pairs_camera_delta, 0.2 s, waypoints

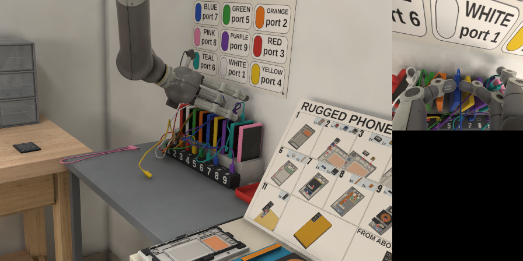R 59 -73 1258, 75 37 55, 56 10 -83, 4, tips 0 -15 159, 30 95 176, 0 12 160, -30 95 176. Base. Camera 473, 4 -96 -29

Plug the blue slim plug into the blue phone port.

position x=+0 y=+11 z=+2 rotation rx=+0.2 ry=+0.0 rz=+0.8 grip=-4 thumb thumb_x=+0 thumb_y=+17 thumb_z=-11 index index_x=+0 index_y=+0 index_z=+0 middle middle_x=+0 middle_y=-25 middle_z=-17 ring ring_x=+0 ring_y=-1 ring_z=+0 | base forward=+0 left=+0 turn_left=+0.0
